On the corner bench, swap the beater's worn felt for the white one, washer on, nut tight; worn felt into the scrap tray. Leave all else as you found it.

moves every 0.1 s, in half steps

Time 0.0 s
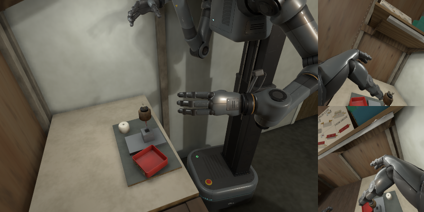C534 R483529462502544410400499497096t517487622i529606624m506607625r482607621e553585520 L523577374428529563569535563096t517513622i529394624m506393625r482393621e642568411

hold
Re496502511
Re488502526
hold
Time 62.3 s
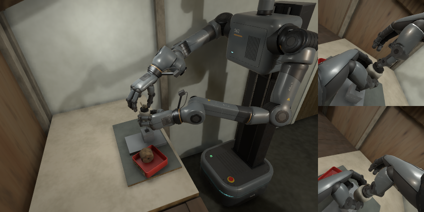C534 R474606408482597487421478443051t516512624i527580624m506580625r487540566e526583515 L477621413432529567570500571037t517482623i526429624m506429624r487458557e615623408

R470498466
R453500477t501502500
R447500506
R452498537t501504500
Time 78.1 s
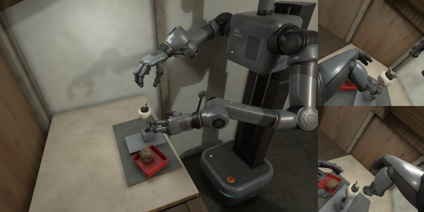C534 R483585419472594483418467452050t517513624i527580624m506580625r487540566e523582523 L494614397432529567570500571081t517502623i528404625m506404625r487460566e631619394

done
